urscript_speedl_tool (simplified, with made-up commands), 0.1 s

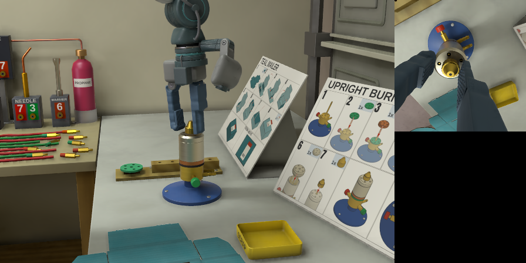R -4 270 1019, 7 100 -4, 84 -8 -53, 38. Base. Camera 427, 0 26 96, 100 1 0

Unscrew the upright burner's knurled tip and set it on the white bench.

speedl(in_tool([-0.016, 0.000, -0.001, -0.01, -0.08, 1.01]), a=5)
rq_move(147)
set_base([0.000, 0.000, 0.00])
